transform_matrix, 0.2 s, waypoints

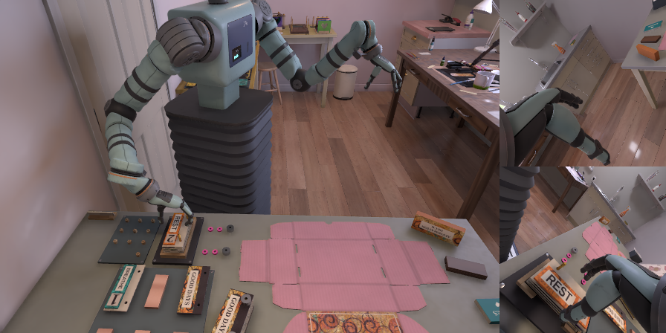R 66 -476 900, 0 -2 -100, 93 36 -1, 66, tips 13 -2 104, 19 81 106, 5 72 104. L 524 184 1116, 0 0 -100, -100 0 0, 81, tips 13 10 103, 18 -89 104, 3 -90 105. Base. Camera 525 -971 1519, -34 75 -57, 92 40 -3
right matrix: -0.360 0.933 -0.003 0.066 0.933 0.360 -0.019 -0.476 -0.017 -0.009 -1.000 0.900; gripper: 0.066; thumb: 0.013 -0.002 0.104; index: 0.019 0.081 0.106; middle: 0.005 0.072 0.104
left matrix: -0.001 -1.000 -0.002 0.524 -1.000 0.001 0.000 0.184 0.000 0.002 -1.000 1.116; gripper: 0.081; thumb: 0.013 0.010 0.103; index: 0.018 -0.089 0.104; middle: 0.003 -0.090 0.105
base: 0.000 0.000 0.000

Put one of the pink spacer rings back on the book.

right gripper: 0.060; thumb: 0.013 -0.011 0.103; index: 0.013 0.089 0.104; middle: 0.005 0.037 0.066
left matrix: -0.001 -1.000 -0.002 0.525 -1.000 0.001 0.000 0.184 0.000 0.002 -1.000 1.116
